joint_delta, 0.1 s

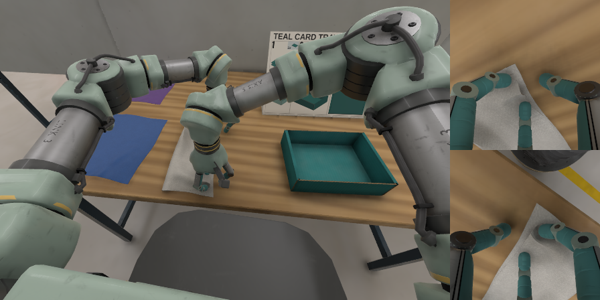R joints 109 -4 -112 103 -97 75 165, 375 95 817, 1 0 -100, -8 100 0, 43, tips 0 -29 147, 24 15 147, -28 15 147. L joints 94 19 -99 71 -116 101 -65, 595 114 816, 0 0 -100, 8 -100 0, 43, tips 0 29 147, 25 -14 146, -26 -15 147. Torso joints 239. Base. Head 9 49. Camera 103 13 1271, 65 10 -75, 15 -99 0

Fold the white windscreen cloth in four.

R500503500519497499516499t500500500i502500501m504500499 L497500500499500498500501t500500500i500500500m499499500 B500500500 E501500
